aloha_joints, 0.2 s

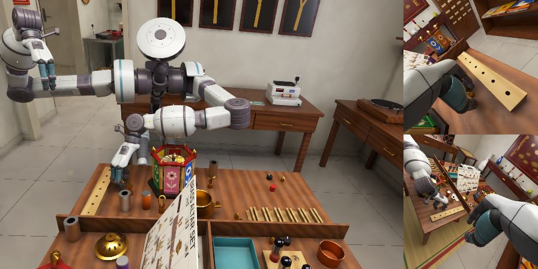R joints 8 80 83 125 108 -103 13, 422 -477 1154, 0 0 -100, 94 34 0, 24, tips 21 35 153, 30 80 155, 6 81 154. L joints 126 13 -100 118 48 -75 84, 586 -220 775, 0 0 -100, -87 49 0, 33, tips 21 -31 153, 30 -84 155, 6 -84 154. Torso joints 270. Base. Camera 1542 -189 1475, -85 28 -44, 27 96 8
[2.202, 0.228, -1.744, 2.054, 0.834, -1.301, 1.466, 0.27, 0.021, -0.031, 0.153, 0.030, -0.084, 0.155, 0.006, -0.084, 0.154, 0.142, 1.401, 1.452, 2.174, 1.888, -1.790, 0.229, 0.21, 0.021, 0.035, 0.153, 0.030, 0.080, 0.155, 0.006, 0.081, 0.154, 0.270, 0.000, 0.000, 0.000]

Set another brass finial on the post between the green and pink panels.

[2.199, 0.229, -1.745, 2.055, 0.829, -1.300, 1.467, 0.27, 0.022, -0.032, 0.153, 0.030, -0.084, 0.155, 0.006, -0.084, 0.154, 0.142, 1.401, 1.452, 2.174, 1.888, -1.790, 0.229, 0.21, 0.022, 0.035, 0.153, 0.030, 0.080, 0.154, 0.006, 0.081, 0.154, 0.270, 0.000, 0.000, 0.000]
